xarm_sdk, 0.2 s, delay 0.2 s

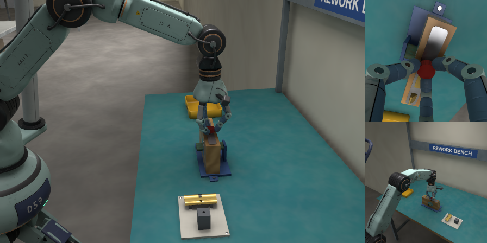R 523 216 125, 1 0 -100, -98 -19 -1, 20, tips 0 -18 146, 16 9 146, -16 9 146. Base. Camera 747 -661 577, -30 85 -43, 95 32 -3
arm.set_servo_cartesian([523.1, 216.0, 124.7, -179.5, -0.1, -79.1])
arm.set_gripper_position(122)
arm.move_thumb(0.0, -17.6, 145.9)
arm.move_index(16.3, 8.7, 145.9)
arm.move_middle(-16.0, 9.3, 146.0)
base.move(0.0, 0.0, 0.0)

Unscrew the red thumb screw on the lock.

arm.set_servo_cartesian([523.0, 215.4, 126.4, -179.5, -0.1, -79.1])
arm.set_gripper_position(197)
arm.move_thumb(0.0, -25.1, 146.5)
arm.move_index(22.6, 12.2, 146.4)
arm.move_middle(-21.6, 13.2, 146.7)
